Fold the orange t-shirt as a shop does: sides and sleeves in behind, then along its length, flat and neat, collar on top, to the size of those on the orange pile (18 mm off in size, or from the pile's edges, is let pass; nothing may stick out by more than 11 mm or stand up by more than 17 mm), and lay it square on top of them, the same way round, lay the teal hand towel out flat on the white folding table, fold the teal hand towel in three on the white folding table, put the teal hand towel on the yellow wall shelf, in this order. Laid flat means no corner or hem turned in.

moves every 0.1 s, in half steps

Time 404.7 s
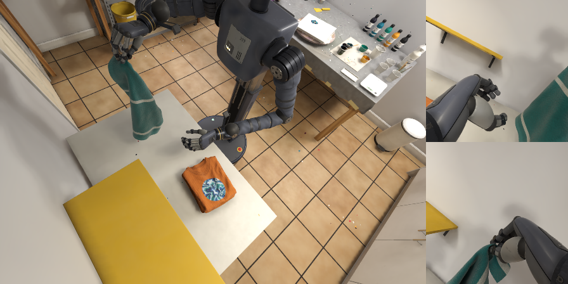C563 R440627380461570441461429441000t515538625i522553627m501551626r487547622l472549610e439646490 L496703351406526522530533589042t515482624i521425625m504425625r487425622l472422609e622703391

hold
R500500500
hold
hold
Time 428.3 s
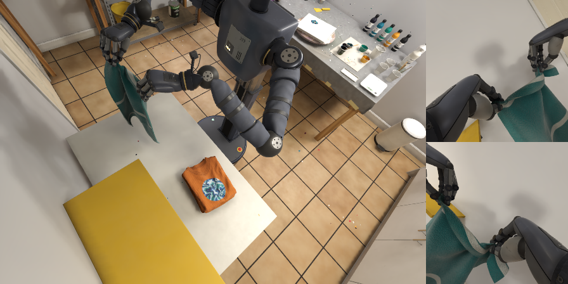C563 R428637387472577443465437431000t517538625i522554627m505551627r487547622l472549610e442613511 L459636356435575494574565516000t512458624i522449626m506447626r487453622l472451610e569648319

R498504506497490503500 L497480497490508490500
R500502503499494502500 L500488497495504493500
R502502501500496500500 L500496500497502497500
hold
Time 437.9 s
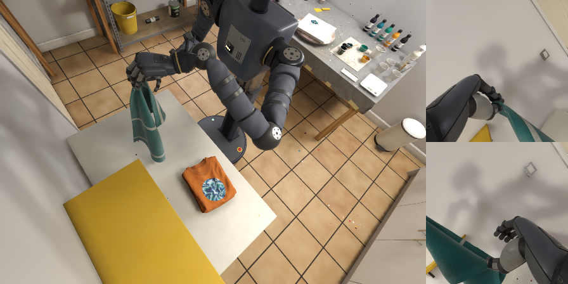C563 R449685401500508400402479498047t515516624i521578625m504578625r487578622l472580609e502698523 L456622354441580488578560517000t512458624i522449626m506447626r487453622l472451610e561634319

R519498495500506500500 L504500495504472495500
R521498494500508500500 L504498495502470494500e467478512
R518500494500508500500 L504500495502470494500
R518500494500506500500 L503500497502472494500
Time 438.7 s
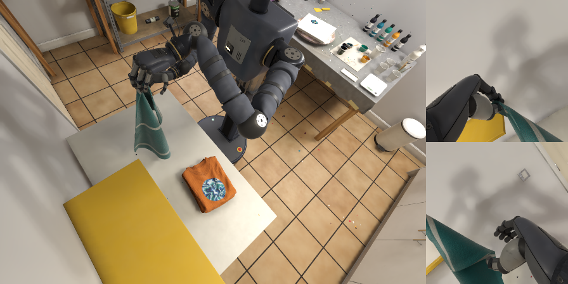C563 R457685398489509401403479509047t515516624i521578625m504578625r487578622l472580609e514703516 L458622351458585470567552552000t512458624i522449626m506447626r487453622l472451610e547628325

R518500491500508500500e530504483 L501500496502470494500
R518500491500506500500 L501500496504470495500
R519500490500506500500 L501502496504472495500
R517500488500508500500 L501500496504472495500
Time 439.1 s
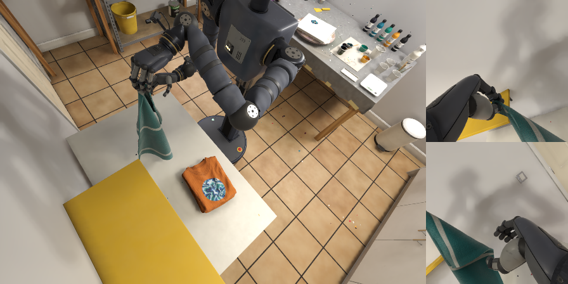C563 R461685396484509402403479514047t515516624i521578625m504578625r487578622l472580609e521705512 L459623350468587463556548567000t513458624i522449626m506448626r487453622l472451610e540624330

R516500487500508500500 L501500496507472495500e475476521
R516500487498506499500e525504479 L501500496507472495500e489440517
R516500487498506499500e517504483 L501500496507470498500e500414516
R516500487498508499500e512504482 L502500494506470499500e502412520
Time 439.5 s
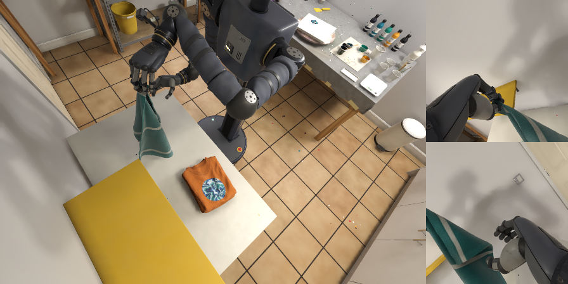C563 R464685393478508403404480520047t515516624i521578625m504578625r487578622l472580609e527706507 L459623348479590462541544580000t513458624i522449626m506448626r487453622l472451610e537613334

R517500488497508500500e511504483 L502500494507472498500e501424524
R516500487497508500500e508504484 L502500494508472499500e497434529
R517500486498506499500e507504482 L502500494508470499500e493442533
R515500484498506499500e505504481 L502500494507470498500e491450534
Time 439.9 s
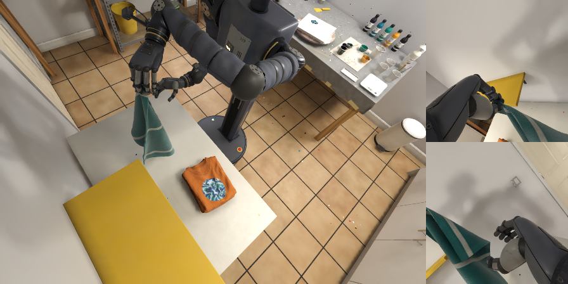C563 R467685390473507404405481525047t515516624i521578625m504578625r487578622l472580609e529707503 L460624347488592463522539589000t513458624i522449626m506448626r487453622l472451610e536598340

R515500484498508499500e504504483 L501500496507472498500e489458535
R517500486498508499500e502504481 L499500494508472499500e488462537
R517500486498506499500e502504481 L501500493510472498500e488466537
R517500483500506500500e501504480 L502500494508472496500e487472538
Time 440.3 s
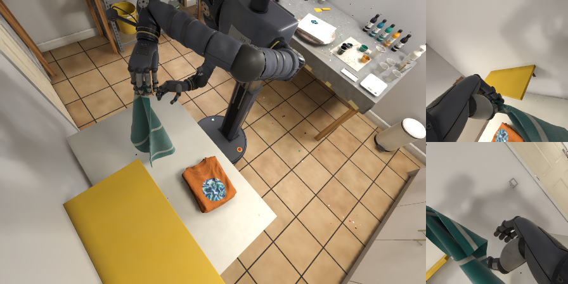C563 R470685387468506406407482531047t515516624i521578625m504578625r487578622l472580609e530708499 L460624346497594467503533594000t512458624i522449626m506448626r487453622l472451610e534589348

R517500483500508500500e499504479 L501500496507472498500e484476539
R515500484498506499500e495504481 L501498496506474499500e486480535
R513498487498504499500e494502485 L501498496506478499500e487486531
R509500492500504500500e490502490 L501498498503484500500
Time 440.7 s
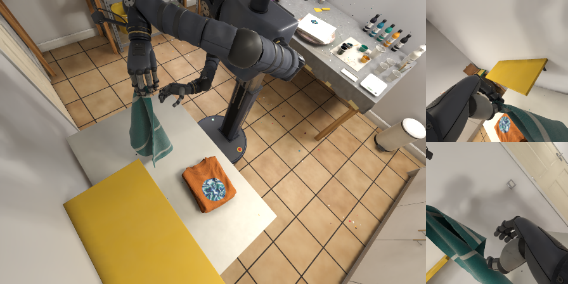C563 R473685384464505407408483535047t515516624i521578625m504578625r487578622l472580609e529708495 L461624345503596471487529595000t512458624i522449626m506448626r487453622l472451610e531585355

R507500495e487502494 L501500498503490500500e494496513
Re488502498
L500500500500498500500
hold
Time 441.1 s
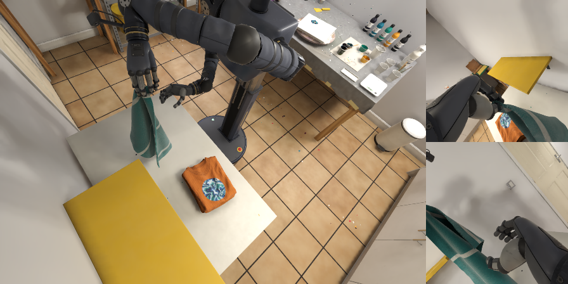C563 R474685383462506408409482536047t515516624i521578625m504578625r487578622l472580609e527709494 L461624345506596473480527594000t512458624i522449626m506448626r487453622l472451610e530585357

hold
L500498500
hold
hold
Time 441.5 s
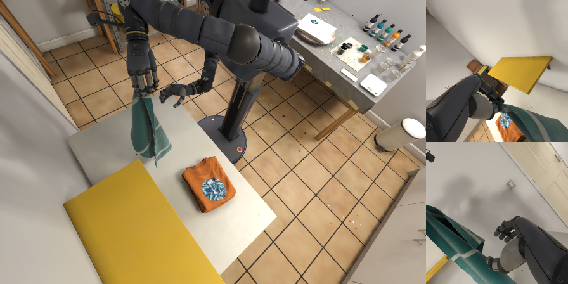C563 R474685383462506408409482536047t515516624i521578625m504578625r487578622l472580609e527709494 L461624345506596473480528594000t512458624i522449626m506448626r487453622l472451610e530585357

R500500500
hold
hold
hold
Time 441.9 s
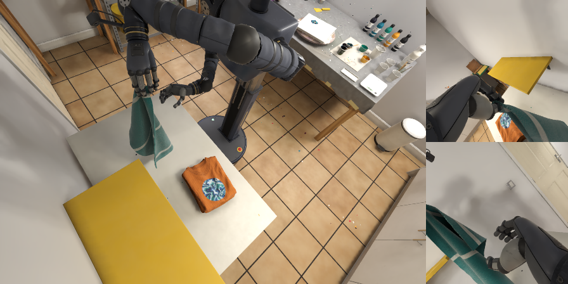C563 R474685383462506408409482536047t515516624i521578625m504578625r487578622l472580609e527709494 L461624345506596473480528594000t512458624i522449626m506448626r487453622l472451610e530585357

hold
hold
hold
hold
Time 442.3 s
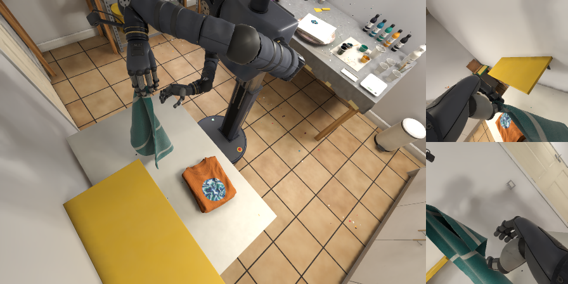C563 R474685383462506408409482536047t515516624i521578625m504578625r487578622l472580609e527709494 L461624345506596473480528594000t512458624i522449626m506448626r487453622l472451610e530585357

hold
hold
hold
hold
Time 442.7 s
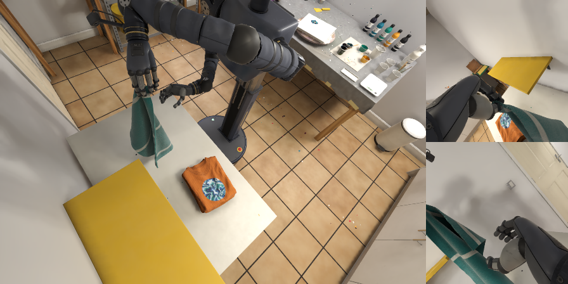C563 R474685383462506408409482536047t515516624i521578625m504578625r487578622l472580609e527709494 L461624345506596473480528594000t512458624i522449626m506448626r487453622l472451610e530585357

hold
hold
hold
hold
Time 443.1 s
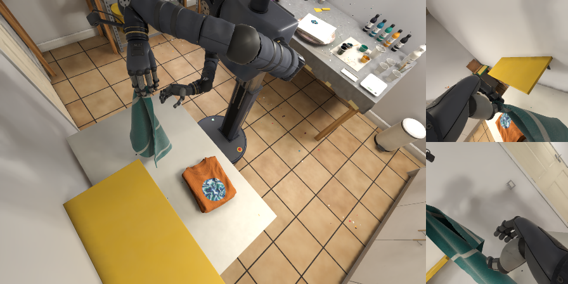C563 R474685383462506408409482536047t515516624i521578625m504578625r487578622l472580609e527709494 L461624345506596473480528594000t512458624i522449626m506448626r487453622l472451610e530585357

hold
hold
hold
hold
